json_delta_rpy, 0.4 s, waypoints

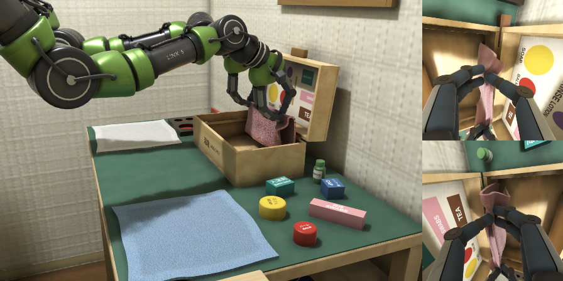R 754 -81 140, 34 0 -94, -94 -1 -34, 0, tips 0 -6 141, 12 9 145, -12 10 145. L 759 84 140, 34 0 -94, 94 0 34, 0, tips 0 -4 141, 12 -21 145, -12 -20 145. Base. Camera 299 -868 397, 32 89 -34, 94 -34 0

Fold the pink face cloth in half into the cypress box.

{"right": {"position": {"x": 8.1, "y": -0.5, "z": -0.7}, "thumb": {"thumb_x": 0.0, "thumb_y": 21.5, "thumb_z": -13.4}, "index": {"index_x": 0.0, "index_y": -19.4, "index_z": -9.6}, "middle": {"middle_x": 0.0, "middle_y": -20.3, "middle_z": -10.2}}, "left": {"position": {"x": 8.4, "y": 0.1, "z": 0.2}, "thumb": {"thumb_x": 0.0, "thumb_y": -21.2, "thumb_z": -15.3}, "index": {"index_x": 0.0, "index_y": 21.6, "index_z": -9.0}, "middle": {"middle_x": 0.0, "middle_y": 20.5, "middle_z": -7.9}}, "base": {"forward": -0.1, "left": 0.0, "turn_left": 0.0}}
